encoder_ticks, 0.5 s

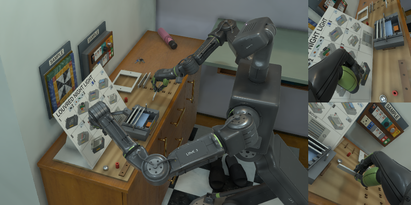R joints 99 65 -116 132 24 -65 91, 470 -242 106, 27 -2 -96, 96 -4 27, 0, tips 15 40 124, 25 53 126, 6 54 125, -10 43 56, -22 42 51. L joints 68 38 -52 78 87 -77 -31, 573 175 144, 0 0 -100, -46 89 0, 0, tips 21 -44 80, 18 -46 124, 6 -44 74, -10 -40 66, -23 -39 60. Torso joints 359. Base. Camera 60 1225 1181, 22 -76 -61, -96 -29 2
3169,2791,728,3552,2323,1309,3081,0,15,40,124,25,53,126,6,54,125,-10,43,56,-22,42,51,2826,2480,1455,2935,3034,1172,1692,0,21,-44,80,18,-46,124,6,-44,74,-10,-40,66,-23,-39,60,359,0,0,2048

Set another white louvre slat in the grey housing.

3063,2443,745,3552,2168,951,3322,0,18,61,116,22,43,122,6,44,120,-10,43,55,-22,42,51,2829,2479,1463,2936,3032,1163,1695,0,22,-45,80,17,-48,124,6,-43,75,-10,-40,66,-23,-39,60,353,0,0,2048
